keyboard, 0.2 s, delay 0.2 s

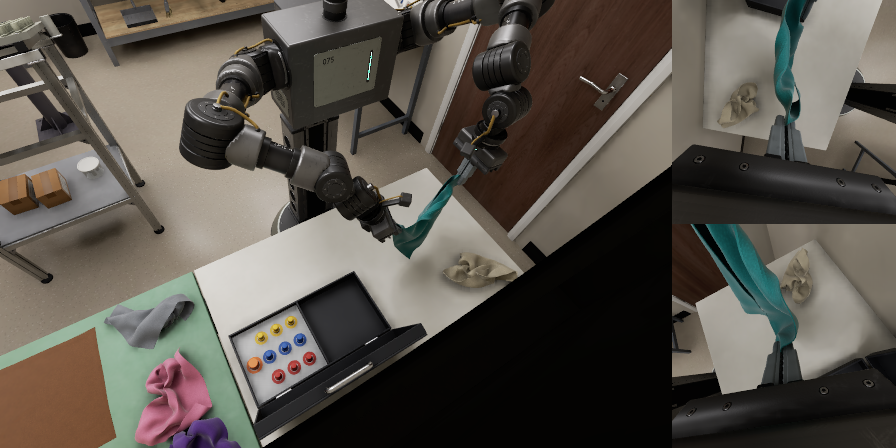R 189 746 475, 59 79 15, 24 0 -97, 2. L 342 648 567, -12 99 -7, -49 0 87, 2. Base. Camera 1835, 4 84 55, 100 -5 0

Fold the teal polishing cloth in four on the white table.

R> a8 r15 s2 k1 e3 j4 x2 L> f5 w1 i1 q5 x2
